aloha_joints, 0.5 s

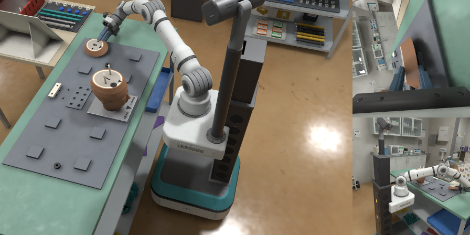R joints 42 65 60 59 93 -40, 656 -279 53, 33 86 -40, -15 -37 -92, 29. Torso joints 415. Base. Camera -98 1051 1293, 14 -59 -79, -96 -26 3
[0.731, 1.130, 1.044, 1.027, 1.616, -0.690, 0.27, 0.415, 0.000, 0.000, 0.000]

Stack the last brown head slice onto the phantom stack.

[0.756, 1.130, 1.007, 1.139, 1.744, -0.648, 0.14, 0.415, 0.000, 0.000, 0.000]
